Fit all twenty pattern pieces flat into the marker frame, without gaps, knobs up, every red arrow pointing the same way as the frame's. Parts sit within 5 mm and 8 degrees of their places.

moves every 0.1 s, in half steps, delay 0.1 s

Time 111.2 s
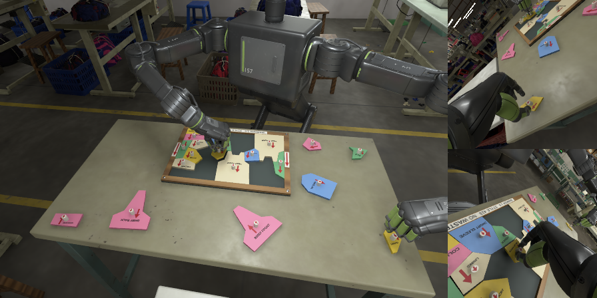C544 R495642400503600500599497512001t515534624i516557626m507545564r490542557l478541552e429589456 L602642324498600501598502482014t515474625i515433626m506457574r490460566l479461559e644588388

hold
hold
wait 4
R503498503500502500500 L498510500t500494500i500506500
R505498503502506500500 L498522499
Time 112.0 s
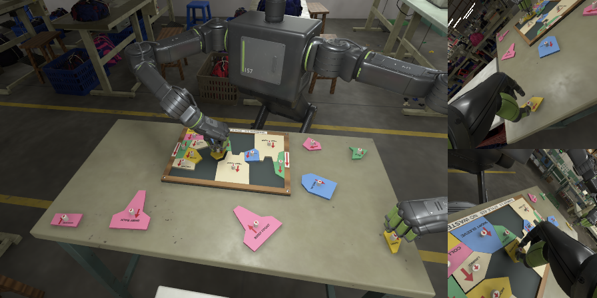C544 R495642400503600500599497512001t515534624i516557626m507545564r490542557l478541552e429589456 L602642324498600501598502482014t515474625i515433626m506457574r490460566l479461559e644588388

R503500503 L498524499i500506500
R499504504 L499522502t500495500i501507500
R499508502 L499514502t500495500i501506500
R500510502 Lt500495500i501507500
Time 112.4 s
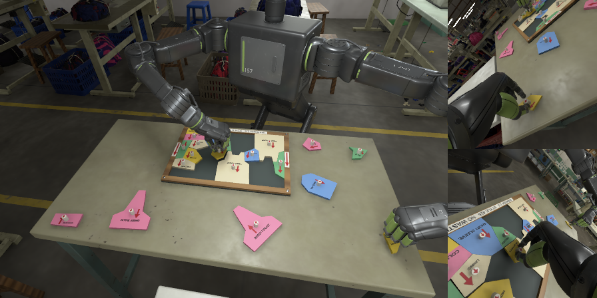C544 R495643400503600501600497509001t515534624i516557626m507545564r490542557l478541552e429589457 L601647323498600501598502482005t515468625i515440626m506457574r490460566l479461559e643589387

R503510503 Lt500498499i500503499
R503508503 Lt500494498i501507497m500500498r500500499l500500499
R502504501 Lt500492497i501508496m500500497r500500497l500500497
R502502501 Lt501491497i502508497m500500497
